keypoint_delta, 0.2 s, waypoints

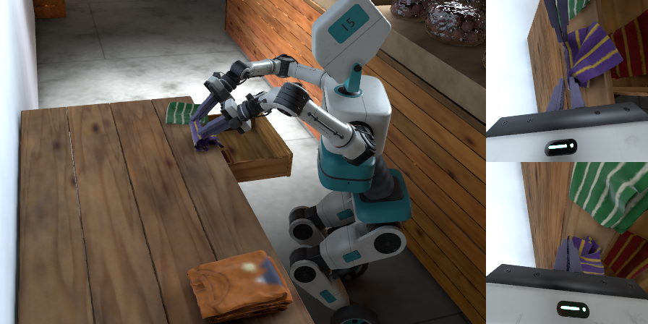R -126 1004 1882, -63 59 -51, 58 79 20, 3. L -88 997 1767, -81 58 10, 59 79 19, 14. Base. Camera 1864, 3 53 85, 100 -6 0

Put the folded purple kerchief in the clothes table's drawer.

R501501502496493497501501498 L509495497499499501500498501 B500500500
